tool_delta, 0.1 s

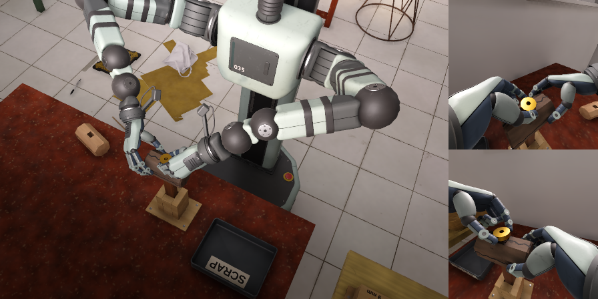R -134 846 526, 66 67 -34, -47 1 -88, 50, tips 12 11 105, 18 73 106, 3 73 106, -10 73 102. L -103 808 505, -54 71 45, 63 -1 77, 15, tips 13 -19 105, 13 -57 105, 5 -37 62, -8 -33 55. Base. Camera 1087, 4 83 56, 100 -5 0

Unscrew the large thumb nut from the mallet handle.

R500500500500500500485t502535490i500486499m501486498r501494500 L500500500500500500485t501480494i503519493m500500498r500500498 B500500500
